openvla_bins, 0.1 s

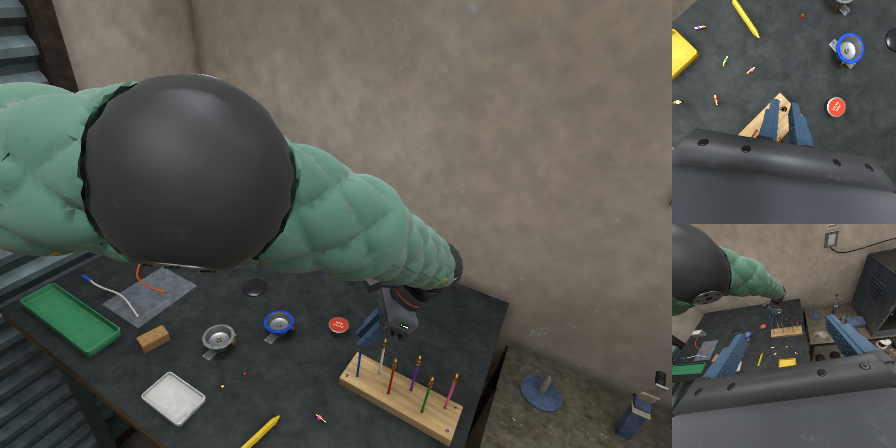R -24 122 116, 42 -14 90, 89 25 -38, 110. L 55 218 745, -55 71 44, -4 -54 84, 15. Camera 727, 6 -84 -54

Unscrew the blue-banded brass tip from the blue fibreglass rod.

128 128 127 128 128 128 255 128 128 128 127 145 140 0
